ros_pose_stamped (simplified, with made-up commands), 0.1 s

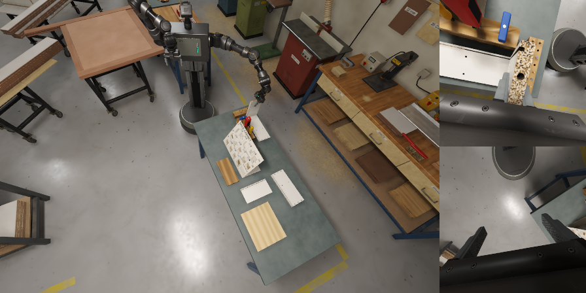R 375 -99 541, 0 0 -100, 0 100 0, 110. L 515 628 222, 11 -33 -94, -92 -39 3, 16. Base. Camera 1715 241 1575, -48 3 -88, 0 100 4
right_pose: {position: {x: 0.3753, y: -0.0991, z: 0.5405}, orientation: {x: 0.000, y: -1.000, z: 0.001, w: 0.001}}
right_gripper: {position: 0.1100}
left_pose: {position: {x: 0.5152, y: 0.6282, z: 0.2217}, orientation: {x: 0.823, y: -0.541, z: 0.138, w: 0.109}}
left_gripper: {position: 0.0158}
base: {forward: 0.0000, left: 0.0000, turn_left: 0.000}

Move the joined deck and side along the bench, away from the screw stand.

right_pose: {position: {x: 0.3738, y: -0.1013, z: 0.5405}, orientation: {x: 0.000, y: -1.000, z: 0.000, w: 0.000}}
left_pose: {position: {x: 0.5155, y: 0.6281, z: 0.2428}, orientation: {x: 0.822, y: -0.543, z: 0.144, w: 0.097}}
left_gripper: {position: 0.0000}
base: {forward: 0.0000, left: 0.0000, turn_left: -0.001}
